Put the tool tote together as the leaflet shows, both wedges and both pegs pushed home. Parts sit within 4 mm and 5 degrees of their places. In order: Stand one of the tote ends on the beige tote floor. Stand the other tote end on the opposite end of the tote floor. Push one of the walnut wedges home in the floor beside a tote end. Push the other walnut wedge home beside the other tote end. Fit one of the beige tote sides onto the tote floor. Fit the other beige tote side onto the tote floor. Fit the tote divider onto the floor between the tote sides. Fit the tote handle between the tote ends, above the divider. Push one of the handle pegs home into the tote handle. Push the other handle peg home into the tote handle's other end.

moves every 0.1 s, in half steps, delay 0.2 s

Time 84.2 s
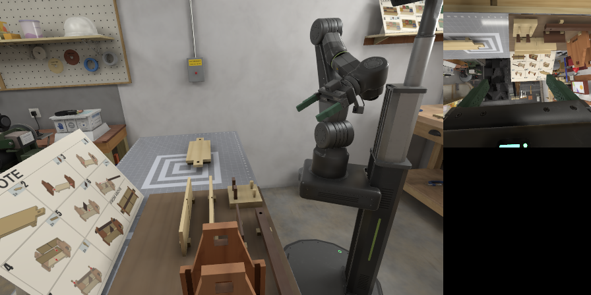C522 R564545425413548486518503402110e610482517

hold
R500494500
R500480500e500482500
R499464502e500464500
R497456501e501454498
R498460499e501456498
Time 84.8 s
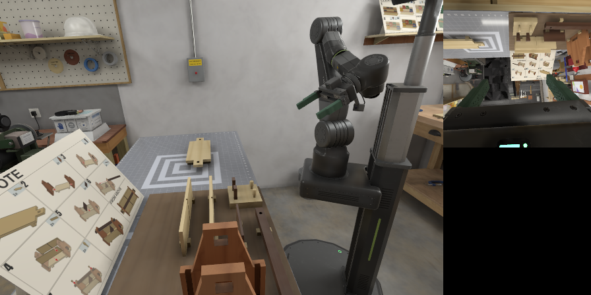C522 R564541425413548486518503402110e610479517

R500472500e499466497
hold
hold
hold
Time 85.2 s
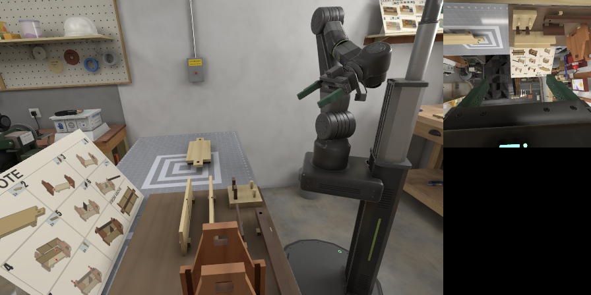C522 R564535425413548486518502402110e610472517

hold
hold
B501501505
B505504518
B509509534
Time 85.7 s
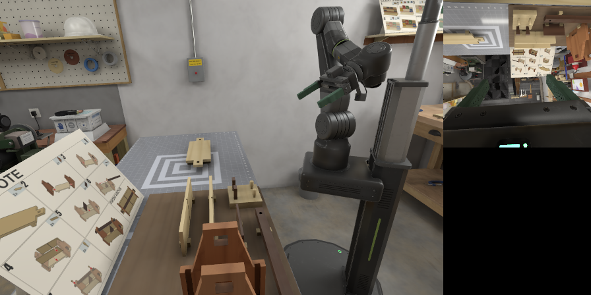C522 R564535425413548486518503402110e610472517

B513513548
B515515559
B517517567
B518518571
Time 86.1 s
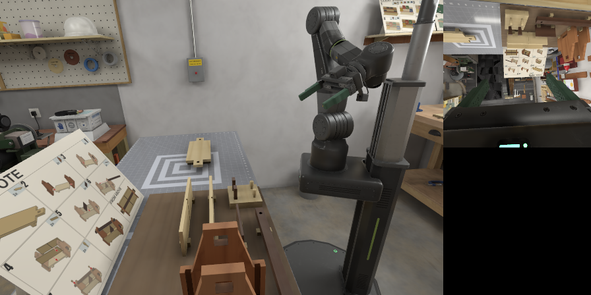C522 R564535416415547476529503404110e598472511

B518518571
B517516566
B514514556
B511511544
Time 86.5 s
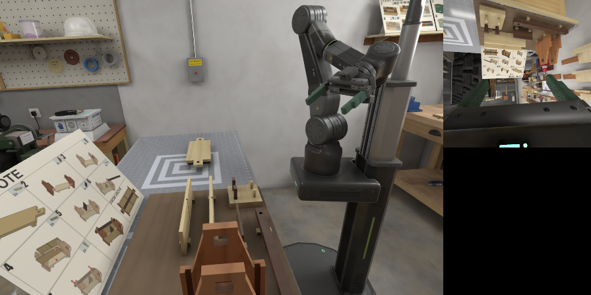C522 R568535399422548459548503412110e581472499

B508507529
B504503513
hold
hold
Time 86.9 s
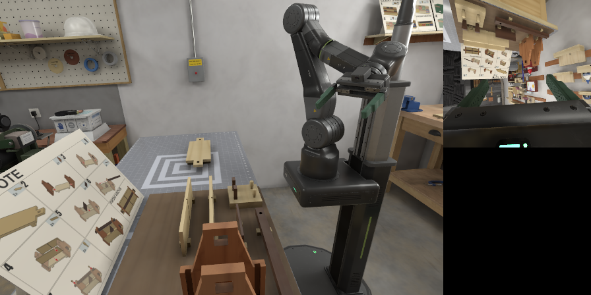C522 R571535390427548450558503418110e574472493

hold
hold
R500496493496504495500
R501492487491510492496
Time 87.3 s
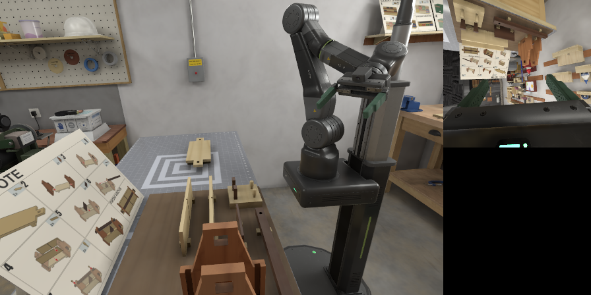C522 R572535391427548450558503418110e575472493

R502488478486516489500
R503486469480522483493
R504484464479524481500
R503484466479524481500
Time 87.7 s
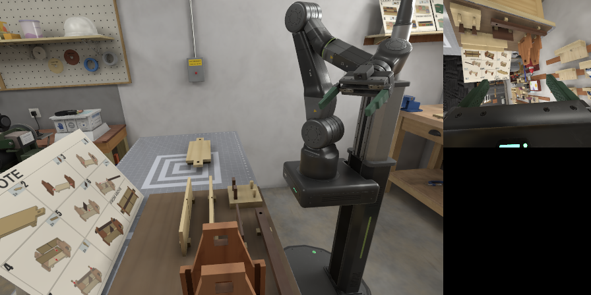C522 R572534388427548452552495415106e577471491

R501484465476526482500
R499486464476526482495
R498488463478524483500
R498488463478524483497
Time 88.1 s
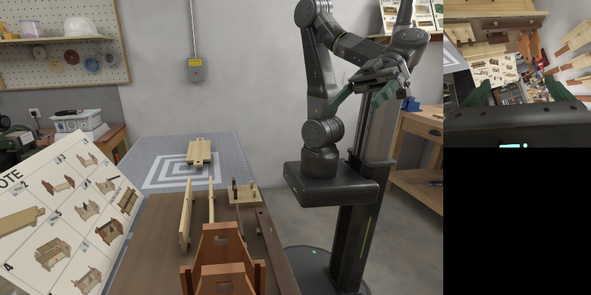C522 R573530380425551458533474409103e583468483

R496488462476526485500
R496490462476526485497
R493492462476526485500
R492492461476526485500
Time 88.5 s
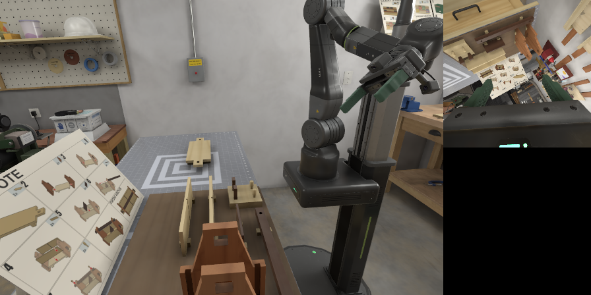C522 R572528372424554463511455411095e589466475

R492492461476526485500
R492494461475526486495
R489496462475526486500
R486496462475526486497
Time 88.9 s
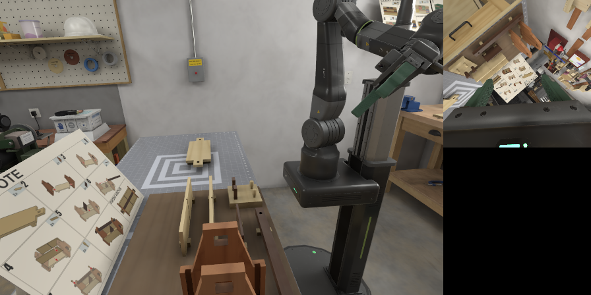C522 R571526362424557469486439422087e594465463

R484496461475526486500
R484498461475526486497
R482500462476526489500
R482500462476526489500
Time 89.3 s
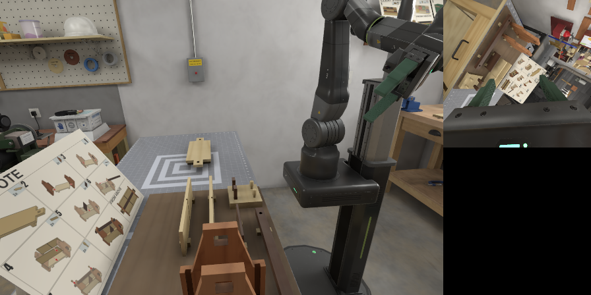C522 R568525354424560474465429439081e597466454

R482500462476526489500
R479502463474526488495
R476502463474526488500
R476502463476526489497
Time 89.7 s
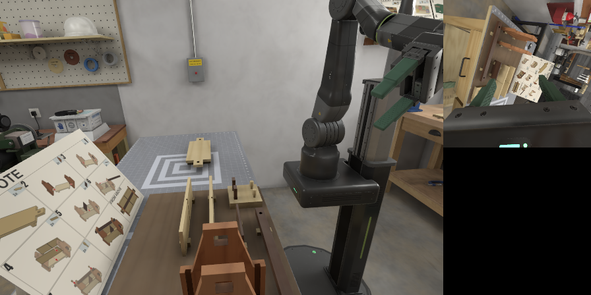C522 R565526345425562478449423461076e599467444

R475504465476528489500
R475506465476528489497
R472506465476528489500
R471508464475528491500
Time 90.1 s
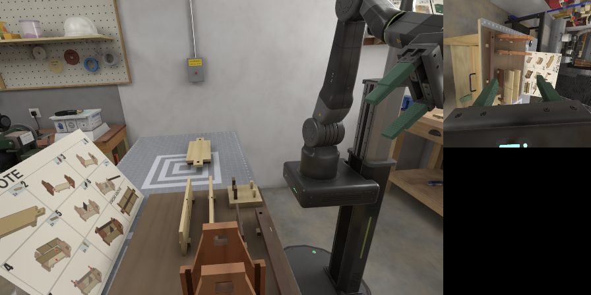C522 R560527337426564481438423484073e599469437

R470510466475528491500
R470510466477526492495
R467508467477528492500
R466510468475528491497
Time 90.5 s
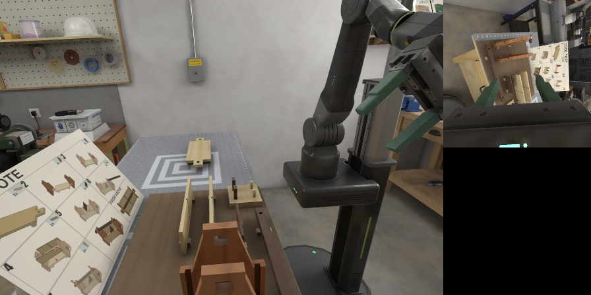C522 R553529328427567485432429515065e598472425

R465512470475528491500
R465512470477528492500
R463514469477528492500
R460514469476528494495
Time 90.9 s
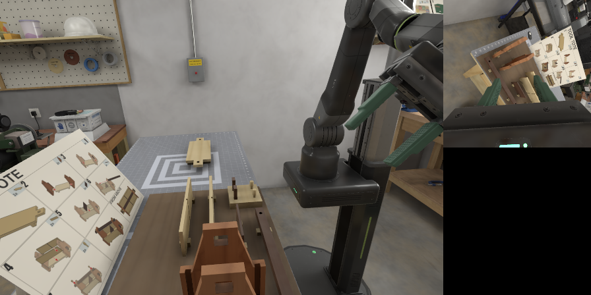C522 R547531322429569488433437538062e596475419

R458514473476528494500
R460516474476528494497
R460518474476530494500
R457518475476530494497
